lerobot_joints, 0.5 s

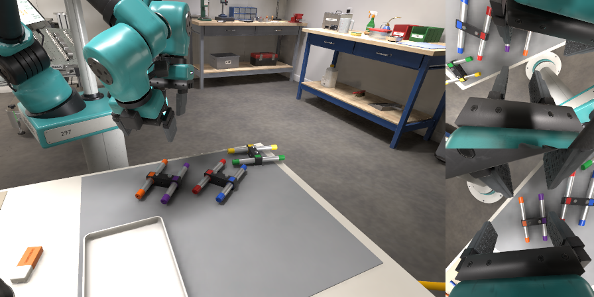R joints -14 42 96 7 56 -112, 586 -87 134, -25 37 -89, 83 56 0, 94. L joints -30 38 112 -24 32 -5, 565 -16 159, 12 -16 -98, -82 -57 -1, 40. Camera 1088 -352 398, -62 61 -49, 69 72 4
{"right_j1.pos": -14.1, "right_j2.pos": 41.6, "right_j3.pos": 96.0, "right_j4.pos": 7.0, "right_j5.pos": 56.2, "right_j6.pos": -111.8, "right_grip.pos": 100, "left_j1.pos": -30.2, "left_j2.pos": 37.7, "left_j3.pos": 111.8, "left_j4.pos": -24.3, "left_j5.pos": 32.2, "left_j6.pos": -5.5, "left_grip.pos": 42}

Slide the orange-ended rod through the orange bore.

{"right_j1.pos": -14.4, "right_j2.pos": 40.6, "right_j3.pos": 96.6, "right_j4.pos": 7.1, "right_j5.pos": 56.8, "right_j6.pos": -111.6, "right_grip.pos": 100, "left_j1.pos": -30.2, "left_j2.pos": 37.7, "left_j3.pos": 111.8, "left_j4.pos": -24.4, "left_j5.pos": 32.2, "left_j6.pos": -5.4, "left_grip.pos": 42}
